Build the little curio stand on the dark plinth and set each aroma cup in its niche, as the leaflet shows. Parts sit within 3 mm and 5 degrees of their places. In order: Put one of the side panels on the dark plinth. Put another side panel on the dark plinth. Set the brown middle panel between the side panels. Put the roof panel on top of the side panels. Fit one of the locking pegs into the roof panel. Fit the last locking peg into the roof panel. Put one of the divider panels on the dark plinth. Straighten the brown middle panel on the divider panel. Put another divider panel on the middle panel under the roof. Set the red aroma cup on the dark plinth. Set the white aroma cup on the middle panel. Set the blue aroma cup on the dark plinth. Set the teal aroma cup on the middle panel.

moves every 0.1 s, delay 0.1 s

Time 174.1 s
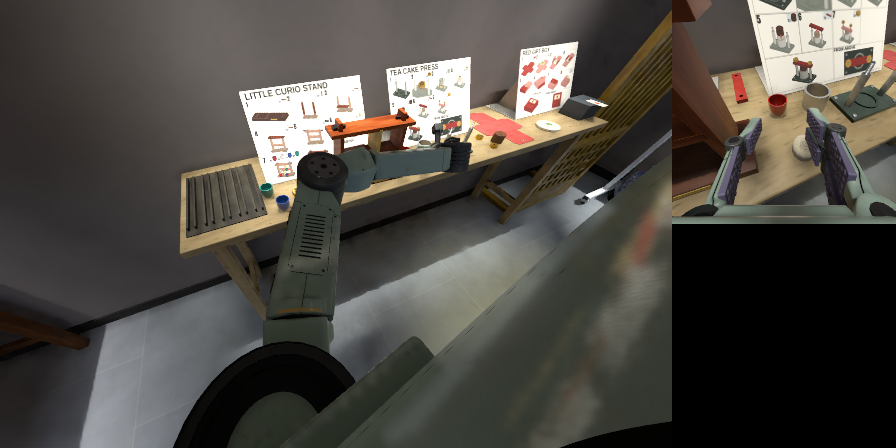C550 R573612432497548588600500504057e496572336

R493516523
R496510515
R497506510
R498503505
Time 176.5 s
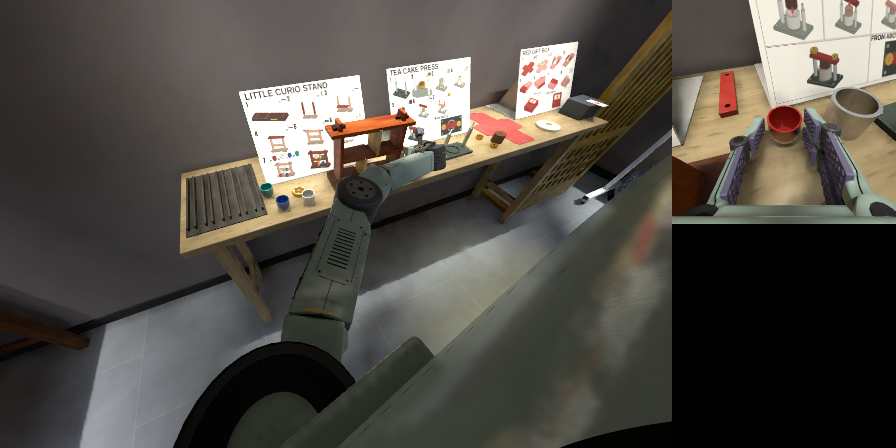C550 R570623452494547588600501506041e511582334

R501500500500500500460
hold
R500500500
hold
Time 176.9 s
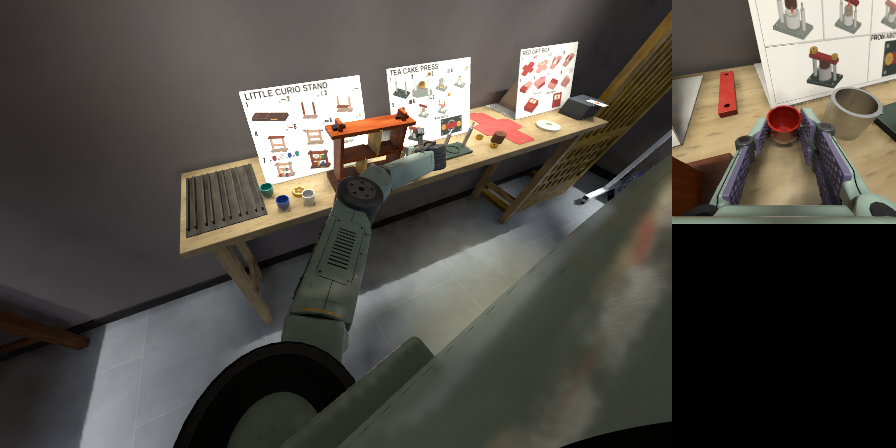C550 R571623452494547588600501506040e511582334

hold
hold
R500490494
R502479487
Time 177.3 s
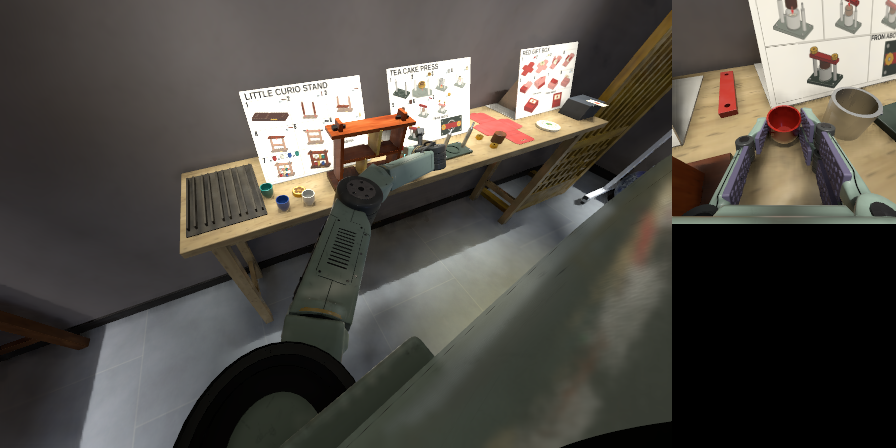C550 R571622451494546588600501506040e510581335

R507470477499503499500
R515468468499506499500e472475503
R517470462500509499500e471476503
R517474458499510498500e470479501
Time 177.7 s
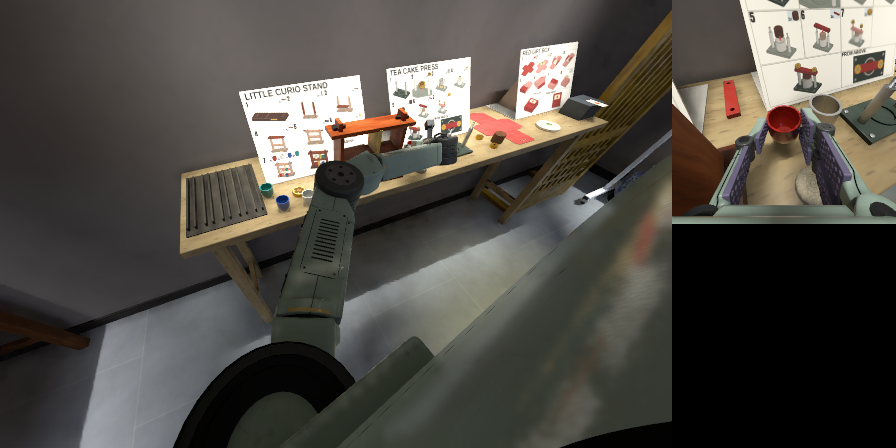C550 R576609438502546589600499498040e498572336

R505481454498508498500e464481499
R491488453498504499500
R477496456498500499500
R467503460497496500500
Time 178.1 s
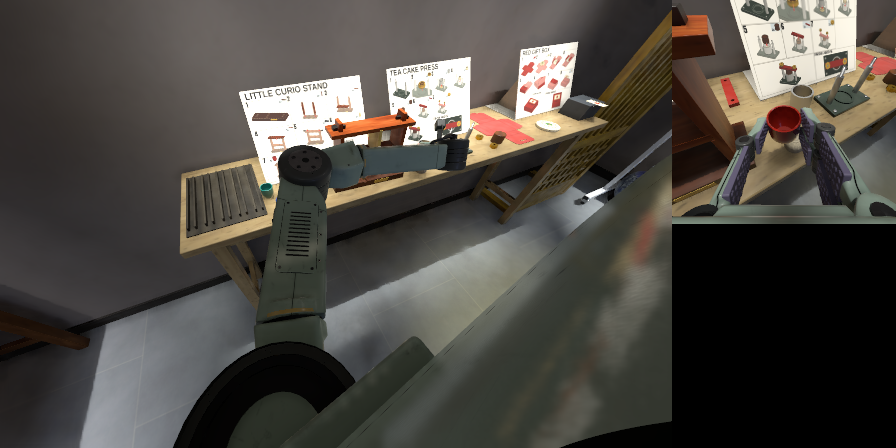C550 R573603418510548587599497490040e482566336

R459508466497492501500
R455510470498490501500e471497494
R453512473499489501500e472497493
R451513476499487501500e475499493
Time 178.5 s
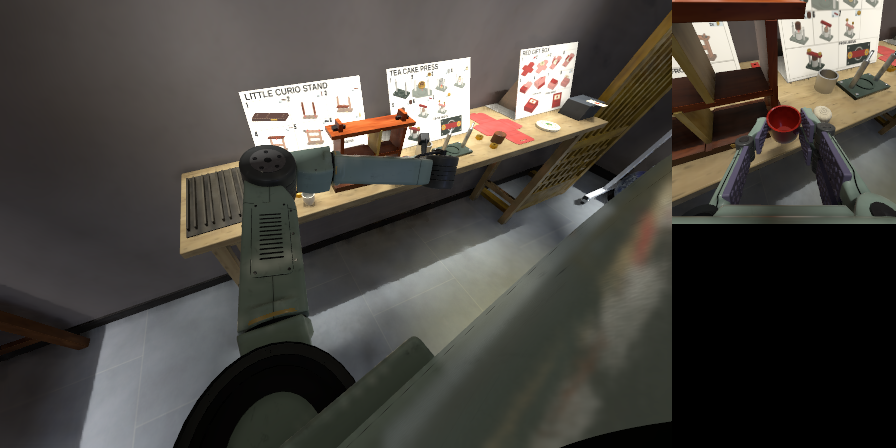C550 R555607404499550587600497503040e468564333

R450513477500486502500e477501493
R450512479501486502500e479503493
R450513481501486502500e481504493
R453513484501486502500e485494493
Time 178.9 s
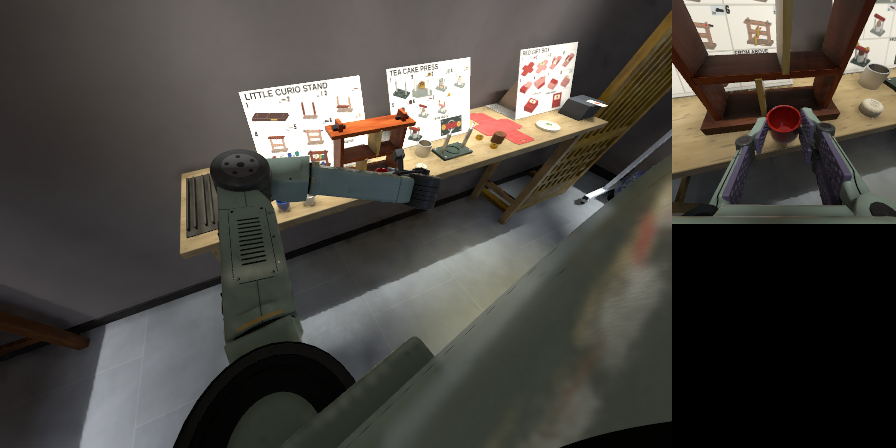C550 R533613395481549585598499522040e457565329

R463511495501489501500e491486494
R474508507501493501500e495490496
R483506511
R492504509
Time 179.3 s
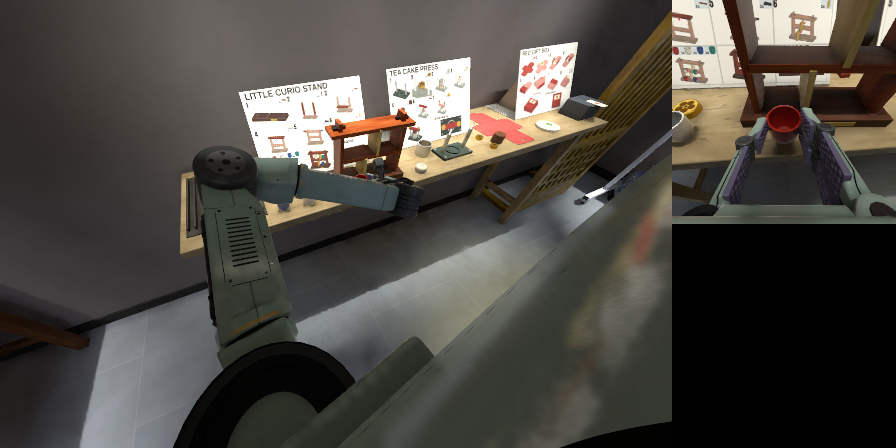C550 R521616396471547583595500533040e454562327

R497501505
hold
hold
hold
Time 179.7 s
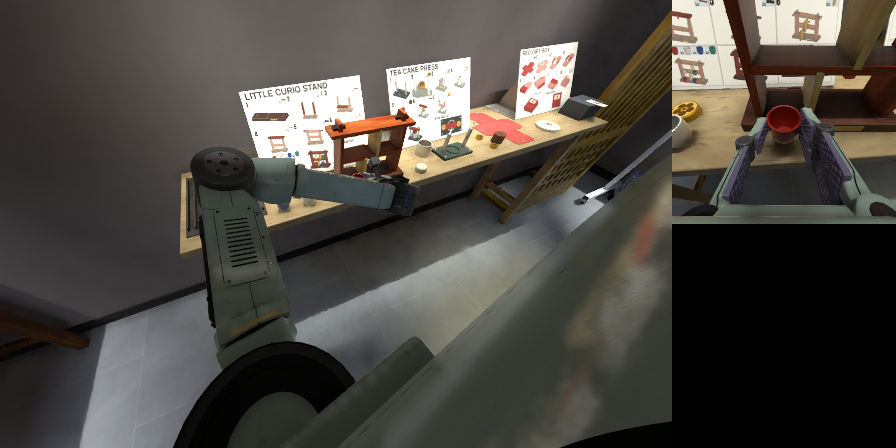C550 R520617397471547583595500533040e454562327

hold
R497500509
R494501518
R493501521
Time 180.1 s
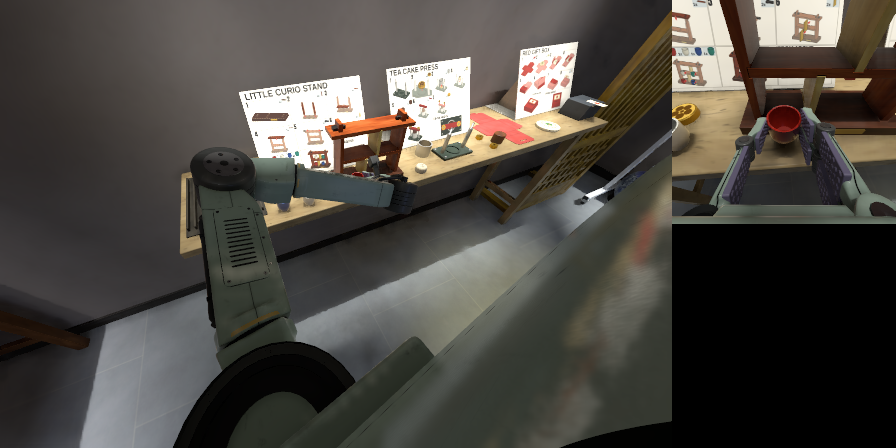C550 R519617401471547583594500533040e453562327

R494501519
R494500517
R494500515
R496502510
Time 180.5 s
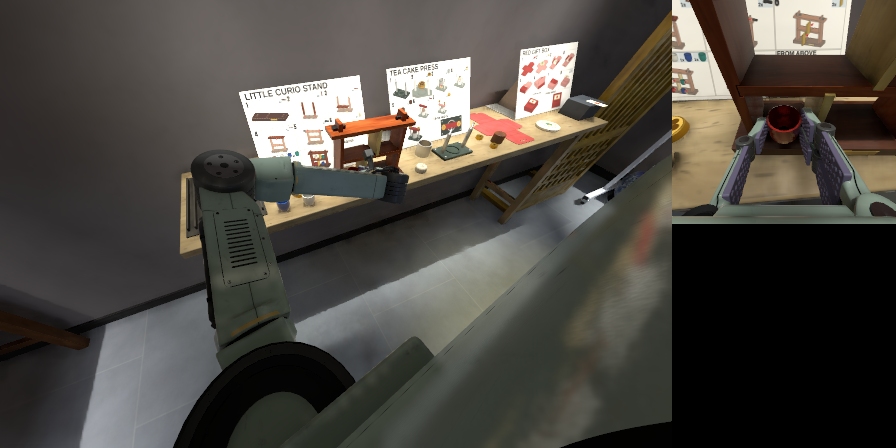C550 R517617409471547583594500533040e453563327

R498503506
R499502503
hold
hold
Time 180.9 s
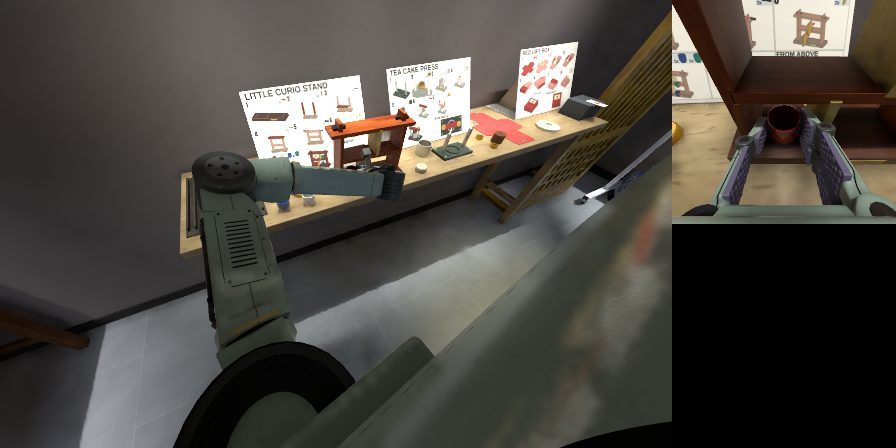C550 R516618411471547583595500533040e453564327

R500500500500500500510
R500500500500500500504
hold
R501500498502500501500
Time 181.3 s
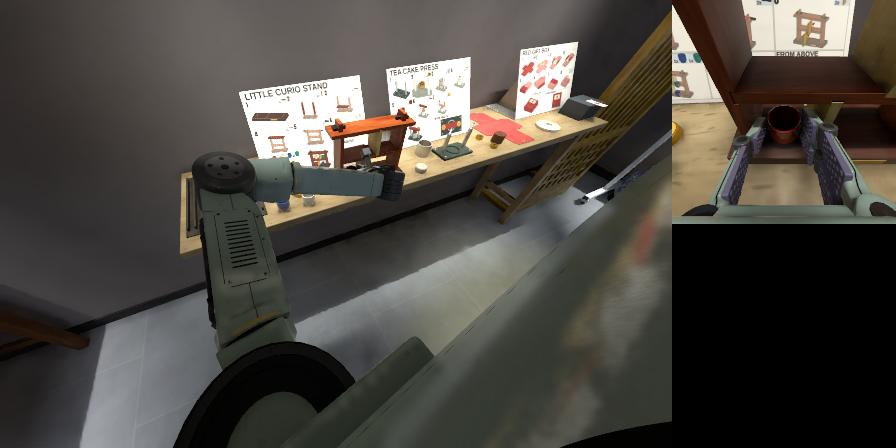C550 R516618411471547583595500533044e453564327

R501501497504500501500
R501501497504500501500
R501501498504500501500
R501500498505500502500
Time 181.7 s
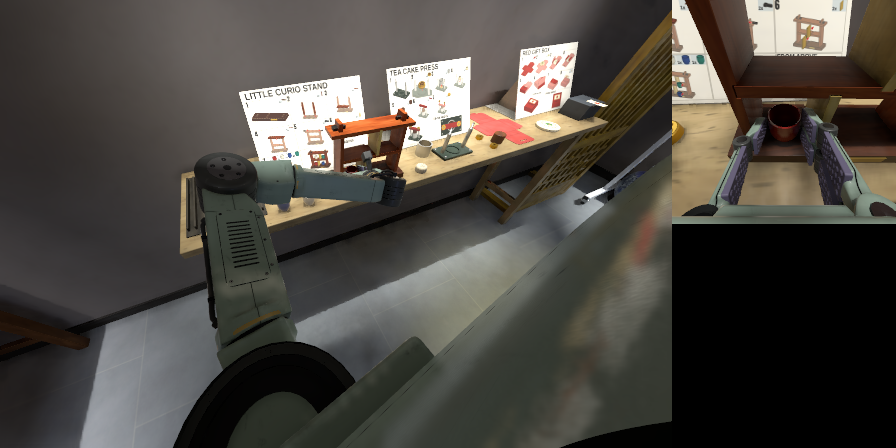C550 R516618409471542586595500533044e454565328

R501501497505500502500e505498502
R501501497504500502500
R501500498504500501500e508493502
R501501498505500501500e508491502
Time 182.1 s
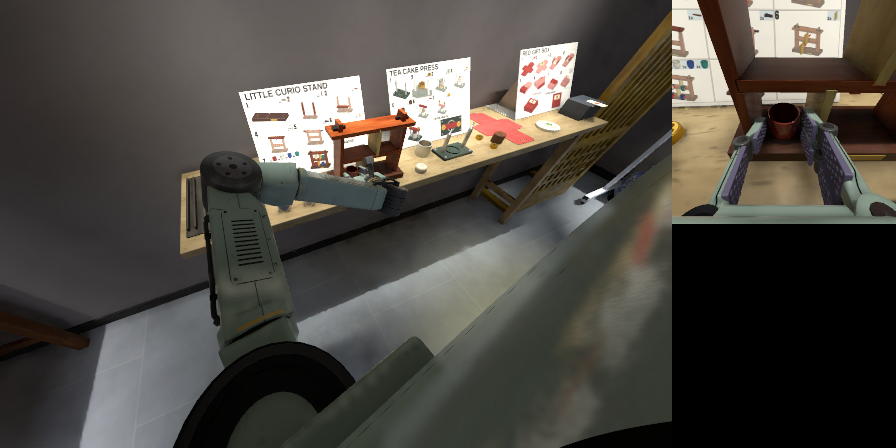C550 R517619408470535589595500533044e456563328

R501500497505500502500e508492502
R501500497504500502500e509493502
R501501497504500501500e509493502
R501501497504500501500e509494502
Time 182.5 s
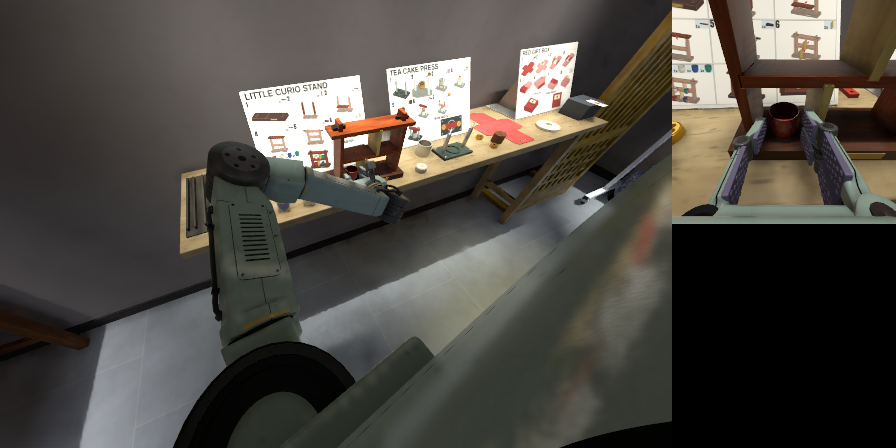C550 R517619407469528591595500532044e459560329

R501500498505500502500e511496503
R500500498505499502500
R501500497504499501500
R501501497503500501500
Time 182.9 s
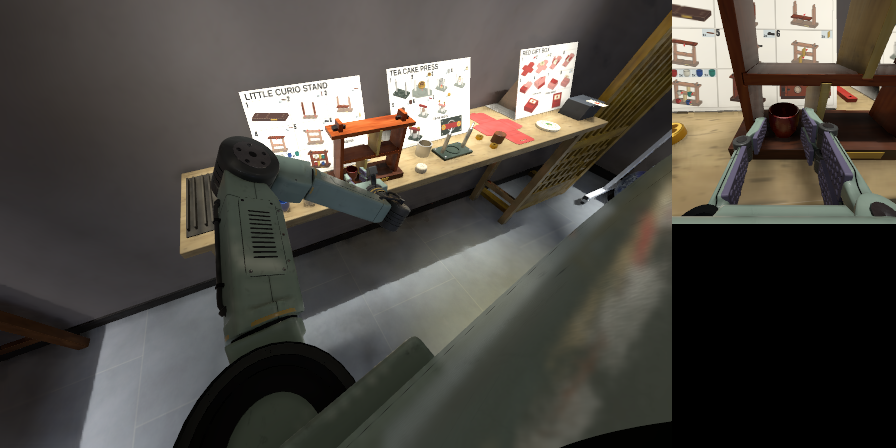C550 R518619406468521592594499533044e462559330

R500501498503500502500
R500501499502500501500
R500500500501500500500
hold
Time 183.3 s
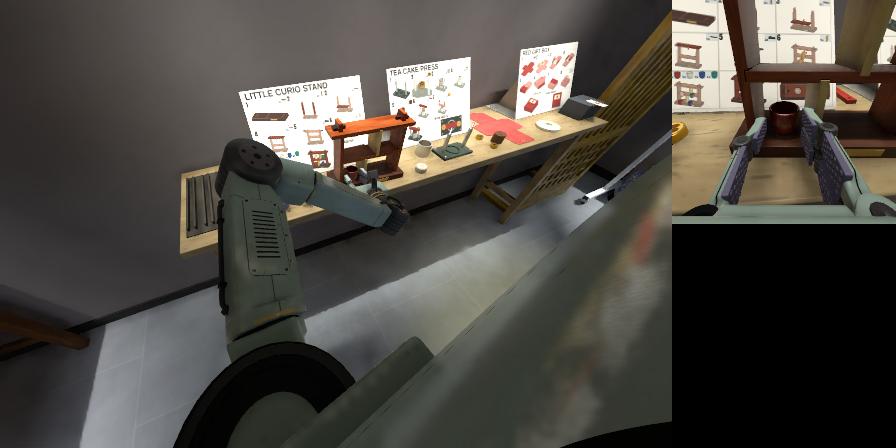C550 R518619405468517593594500533044e463560331

hold
hold
R501500500500500500486
hold
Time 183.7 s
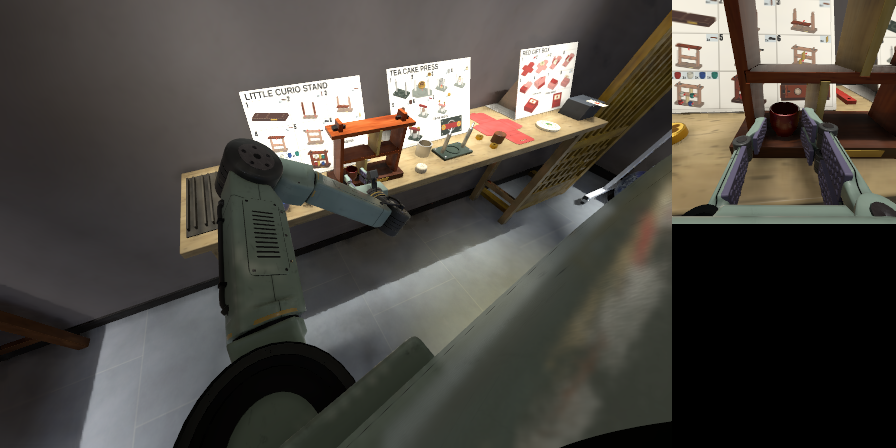C550 R518619405468517593594500533043e463560331

R500500500
hold
hold
hold
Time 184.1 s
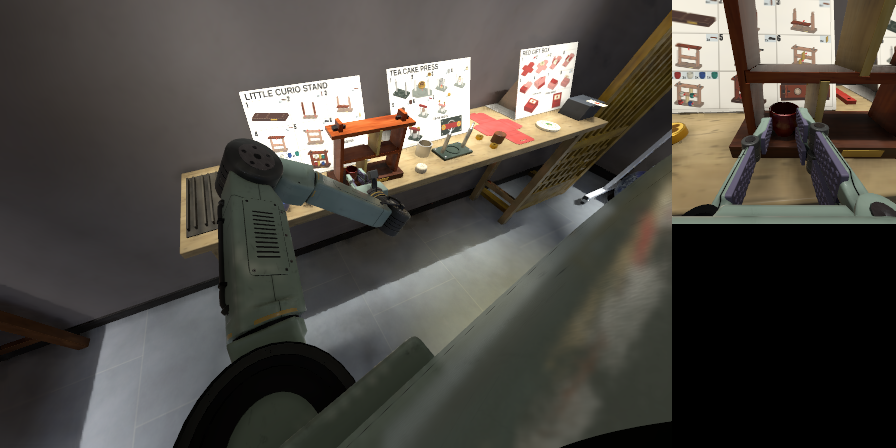C550 R518619405468517593594500533030e463560331

R499500502
R498500506
R497500509
R497500510
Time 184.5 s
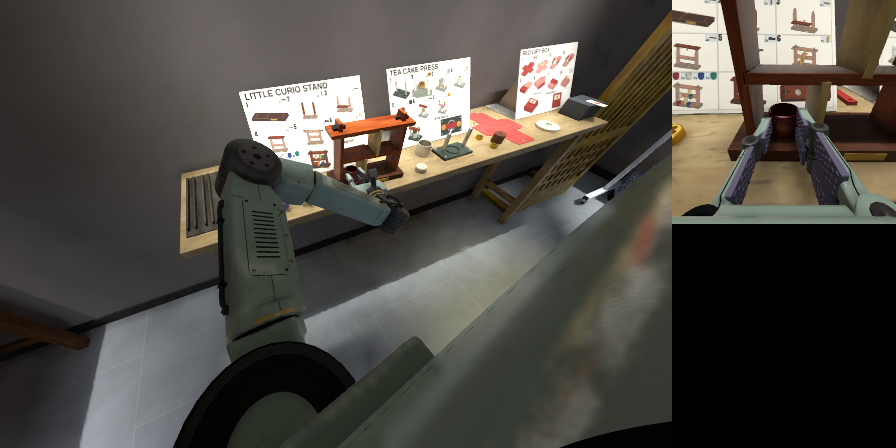C550 R517619408468517593594500533030e463560331

R498500507
hold
hold
R500500500
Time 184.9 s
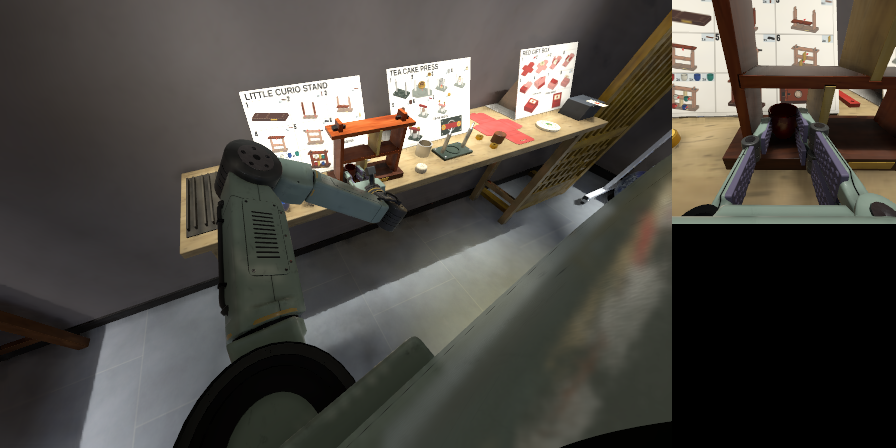C550 R517619409468517593594500533030e463561331

hold
hold
R500500502
R499500503
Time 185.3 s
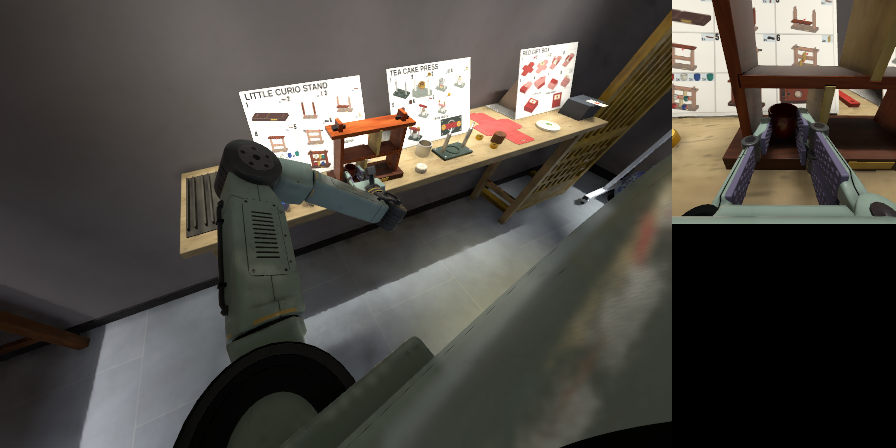C550 R516619410468517593594500533030e463561331

hold
R500500499
R502500494e502496500
R504500488
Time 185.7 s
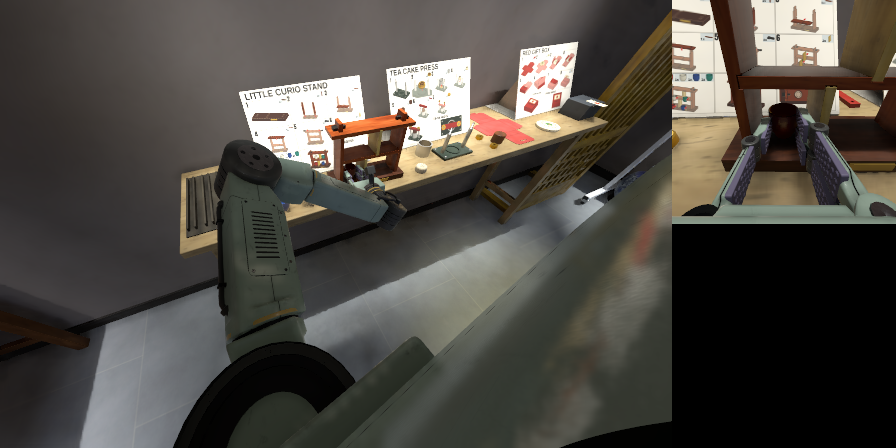C550 R517619409468517593594500533030e463560331

R507500482
R508500479e508493501
R507501482e511488501
R504500489e511491501
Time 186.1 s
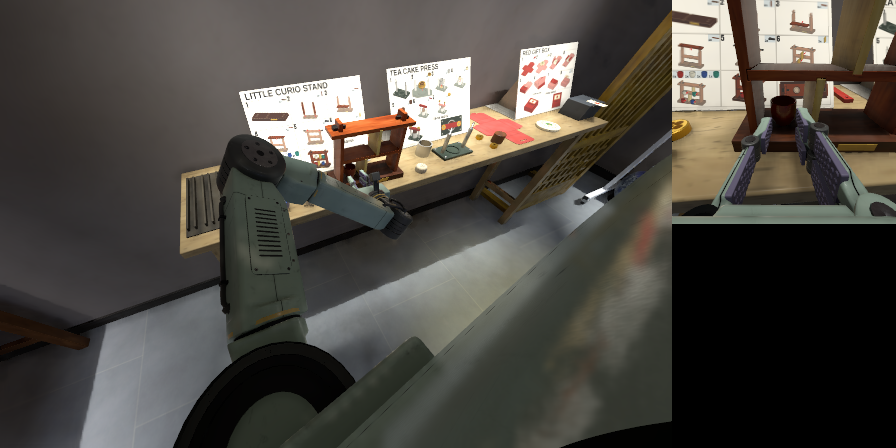C550 R519619401468517593595500532030e466557331

R502500495e504494500
hold
hold
hold
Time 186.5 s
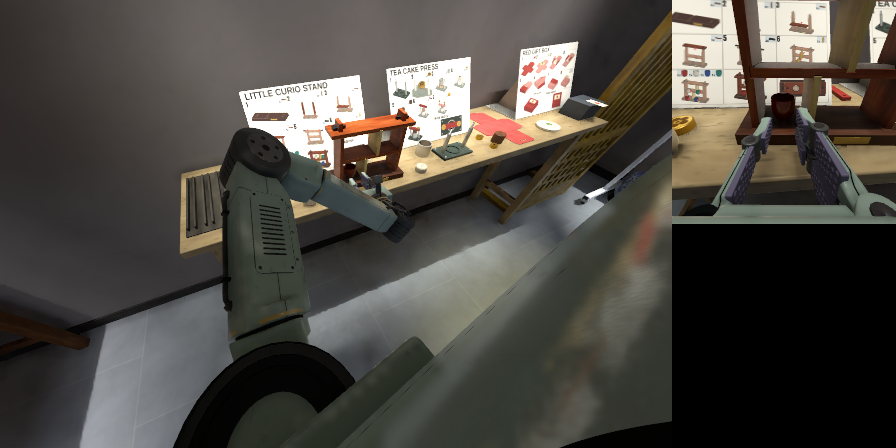C550 R520619400468517593595500533030e467556331

hold
R493499493498497499526
R484498485495493497500
R476496477493490496500
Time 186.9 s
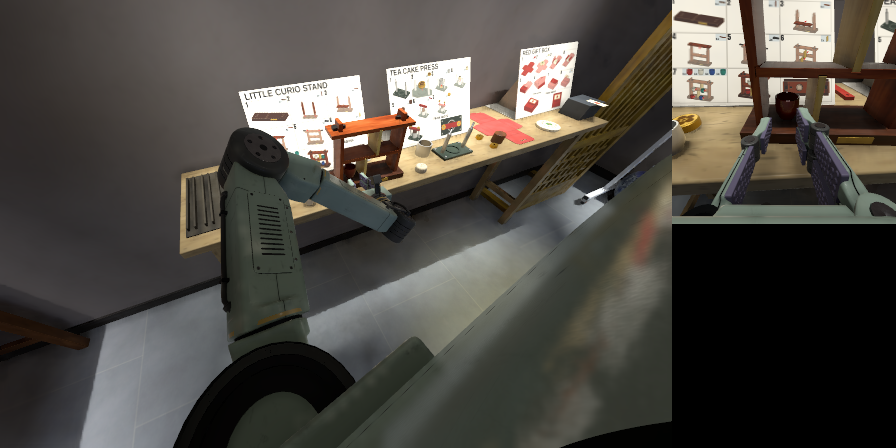C550 R517619397464521591593499537037e464555330

R470495471491487495500e480492491
R467495468490485494500e478492489
R466494467490484494500e477494488
R467495468491485495500
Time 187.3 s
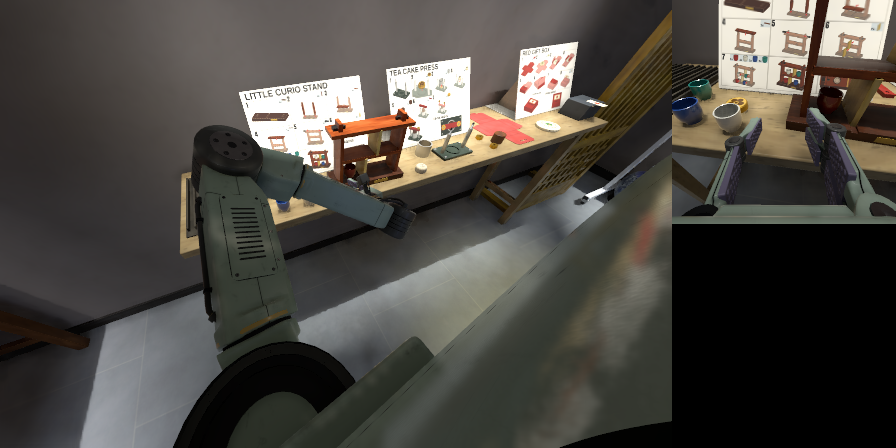C550 R503616383449537578583498556056e455552325

R470496473492486496500
R474500482494489497500
R480503494496493498500
R486505501498496499500
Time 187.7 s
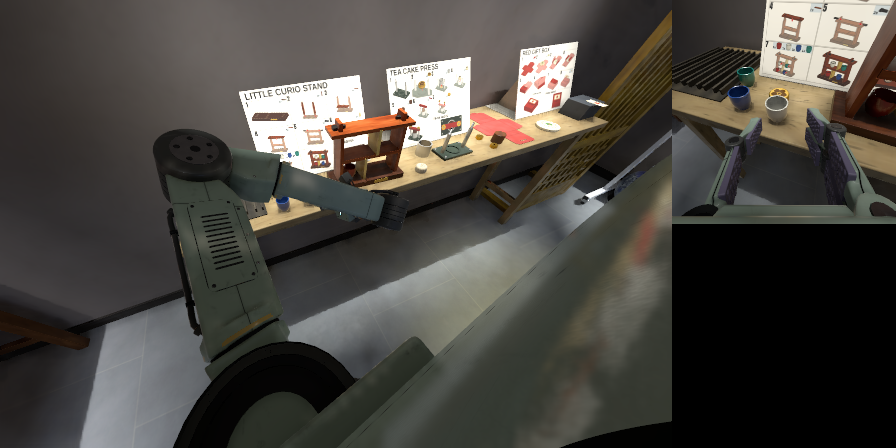C550 R492616376440546566574500567056e447552321

R492504503
R496502503
hold
R500500500
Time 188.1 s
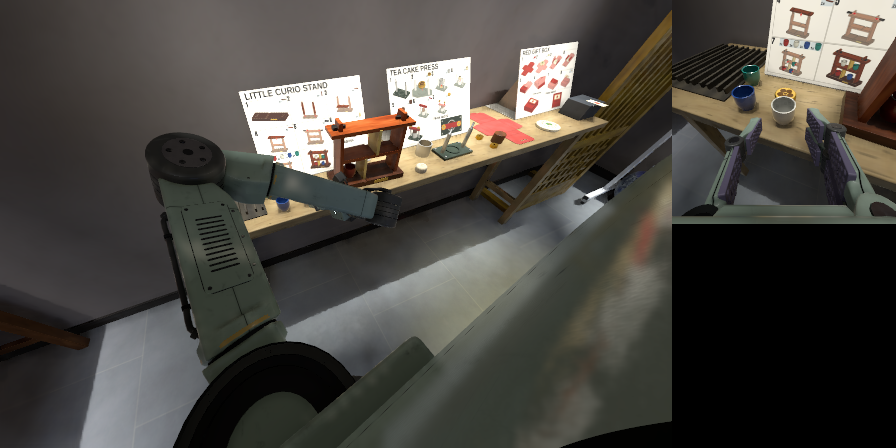C550 R490617377439547564573500569056e445552320

hold
hold
hold
R493505507
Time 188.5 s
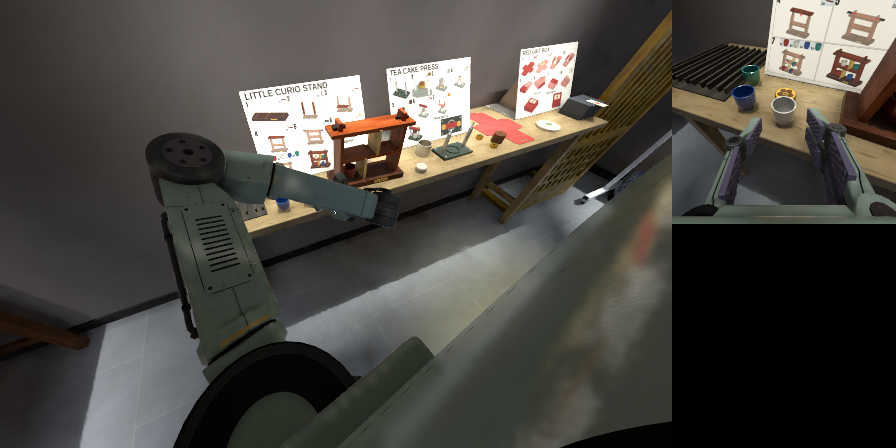C550 R490617377439547564573500569056e446552321

R485511515
R482513518499500499500
R485512516
R489508512500500500500
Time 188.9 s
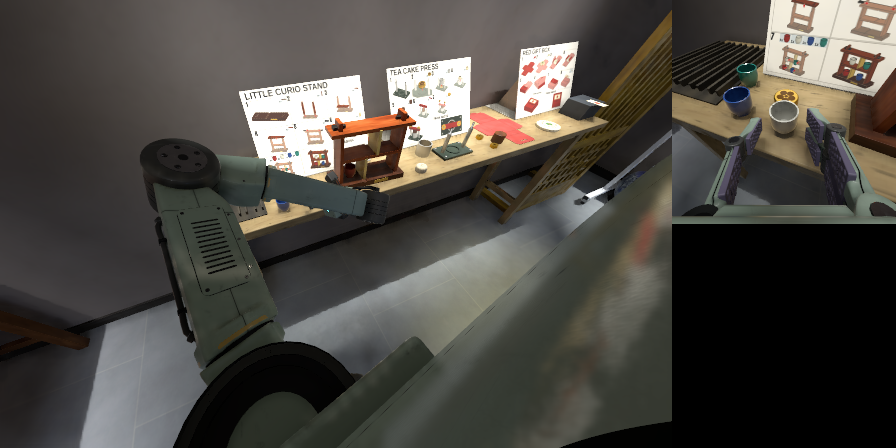C550 R483622383440548564573500569056e442555319

R492506508
hold
R499501501
hold
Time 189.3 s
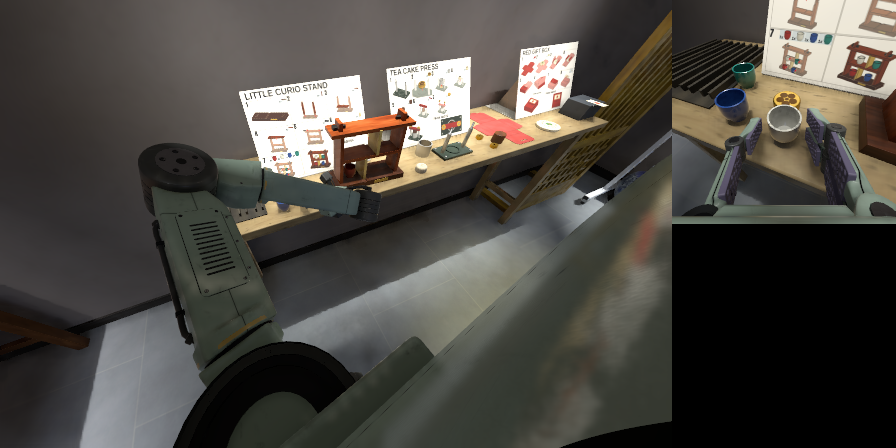C550 R481623385439547564573500569056e442555319

R500500500
hold
hold
R500500500500500500460
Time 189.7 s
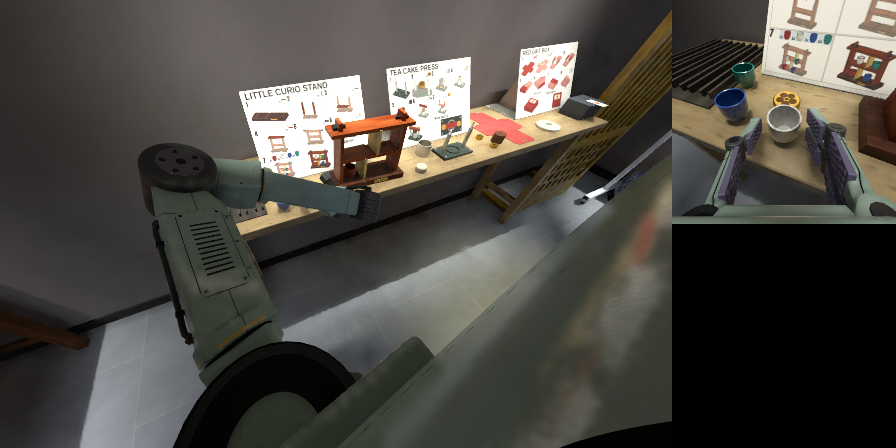C550 R481623385439547564573500569056e441555319

R500500500500500500460
R500500500500500500460
R500500500500500500460
R500500500500500500460
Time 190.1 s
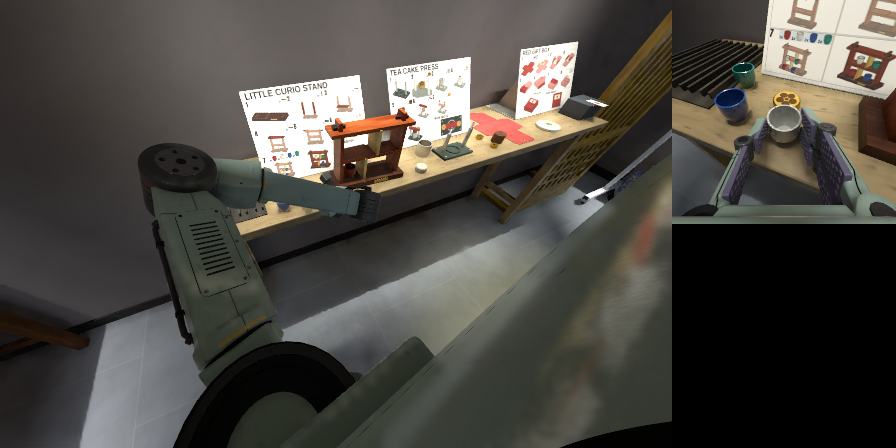C550 R481623385439547564573500569041e441555319

R500500500500500500490
R500500500500500500490
R500500500500500500490
hold
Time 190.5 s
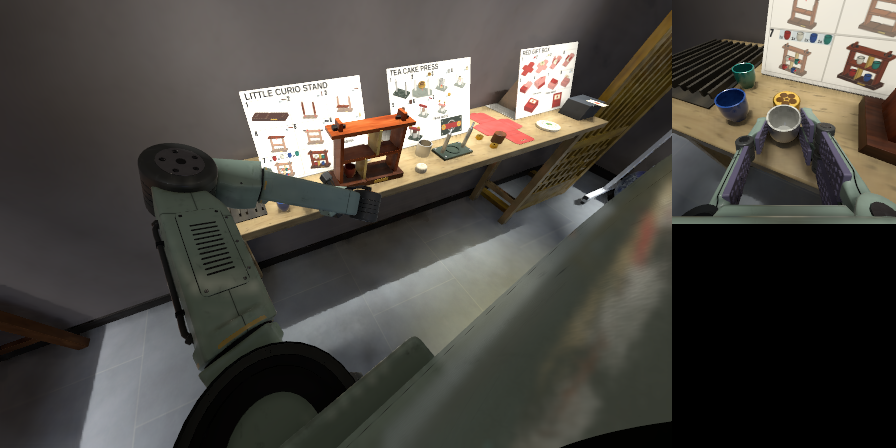C550 R481623385439547564573500569040e441555319

hold
hold
hold
R505489495
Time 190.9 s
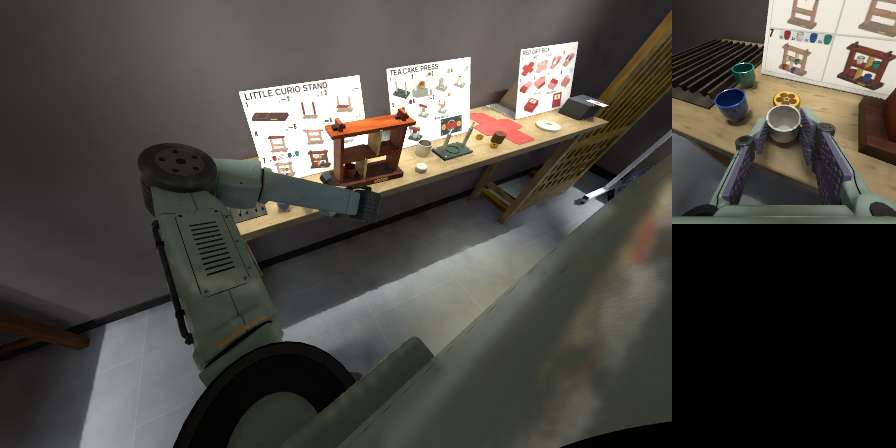C550 R481623385439547564573500569040e441555319

R511478492e503484498
R523471493500504500500
R535469498500507500500
R543472504499510500500
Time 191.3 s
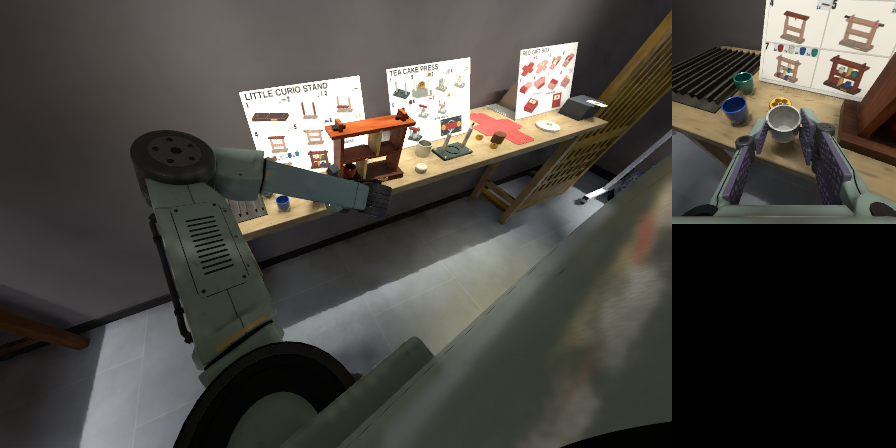C550 R491612383443548567576500565040e445549319

R548473510499513500500
R550473513500515500500
R548474513501515499500
R547475513501514500500
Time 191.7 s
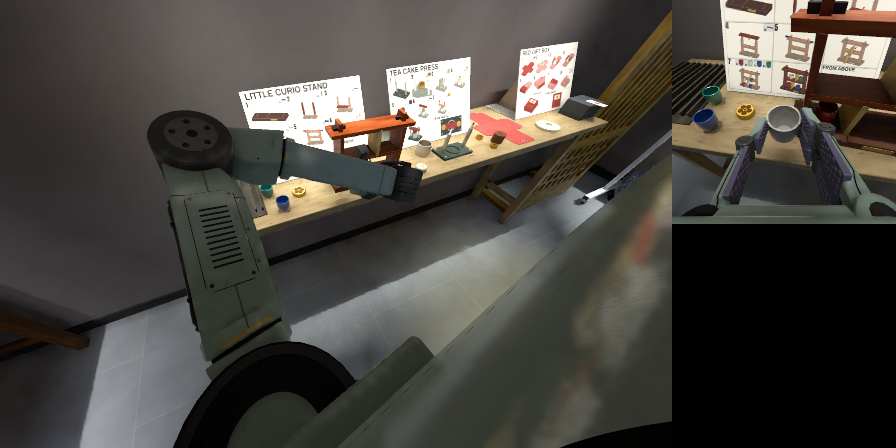C550 R512601388458548577588500548040e453544322

R543477514501513500500e513504508
R532483518501511500500e507510507
R517492521501507500500
R505498519501504500500
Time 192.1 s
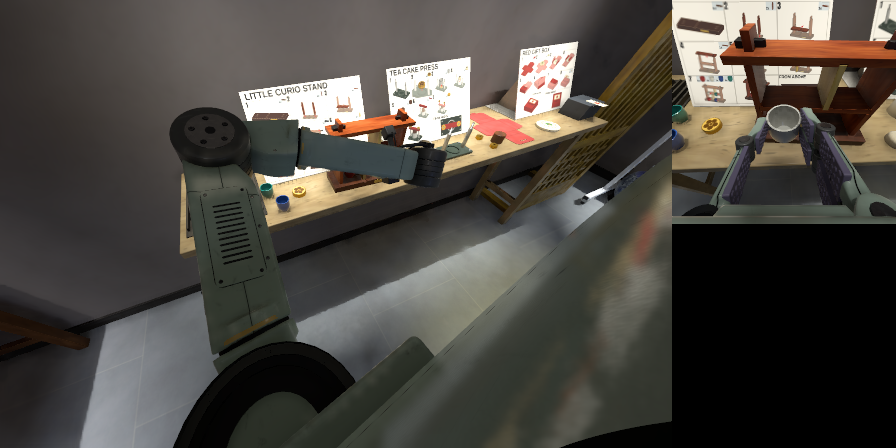C550 R526593395470547583594500534040e458546324

R499501513
R497501506
hold
hold
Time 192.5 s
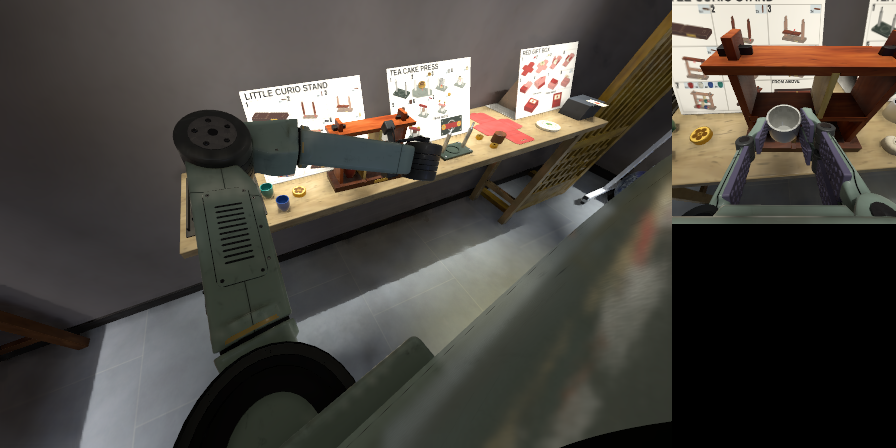C550 R526593398471547583595500533040e457546325

hold
hold
hold
R496501512
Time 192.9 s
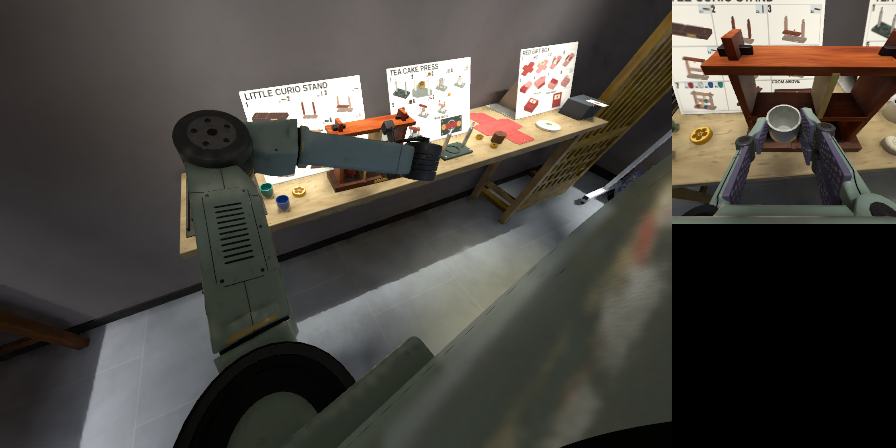C550 R525593398471547583595500533040e457546325

R493502523499500500500
R491503525
R492502524
R492501522
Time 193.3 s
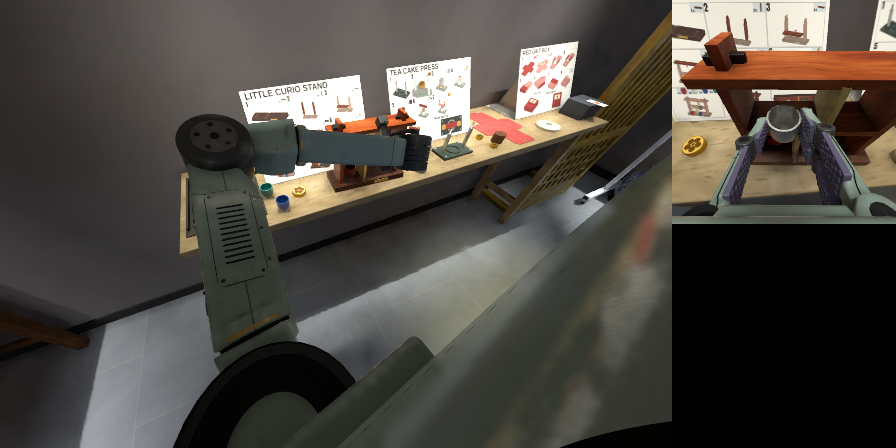C550 R522594409471548583594500533040e457549325

R493500521
R494502515
R497503509
R498502504
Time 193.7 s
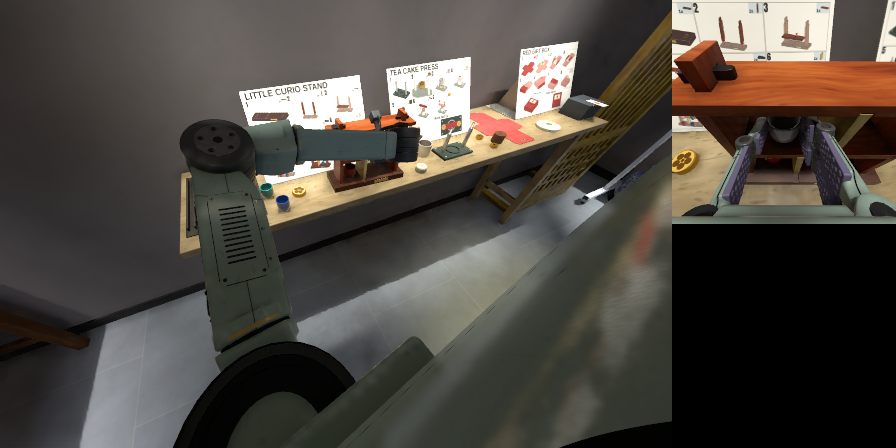C550 R520595416471548583594500533040e457551326

R500501501
hold
hold
R500501500500500500510
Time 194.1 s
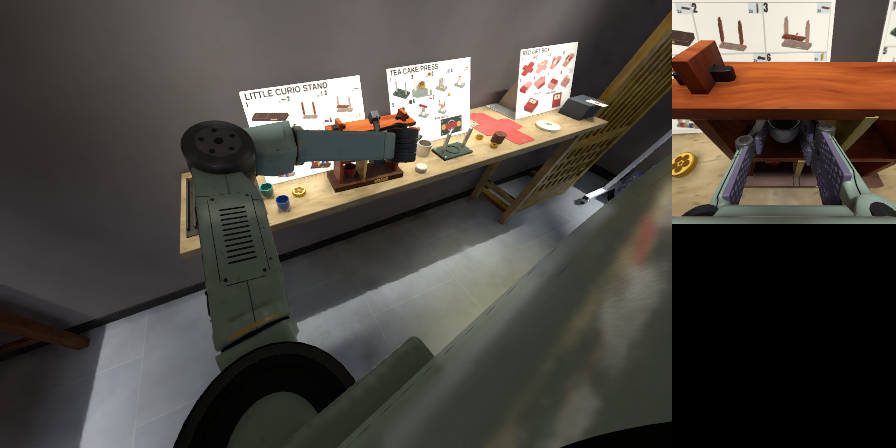C550 R519595416471547583594500533040e457551326

hold
hold
hold
hold
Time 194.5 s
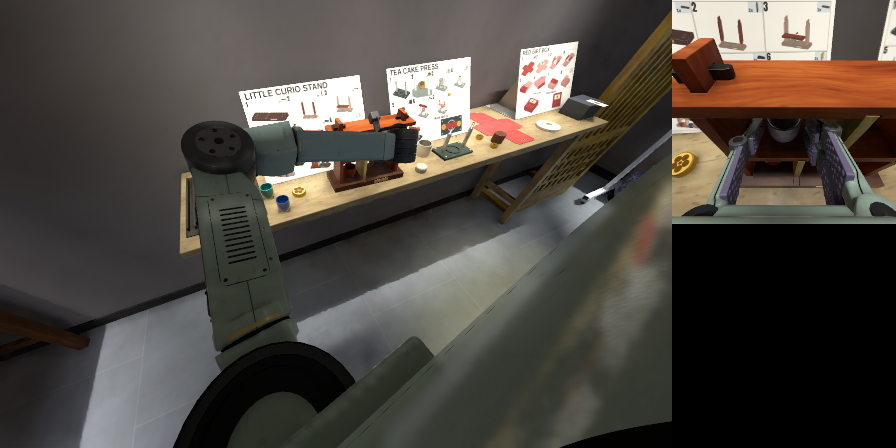C550 R519595416471547583594500533050e457551326

hold
hold
hold
R504499489
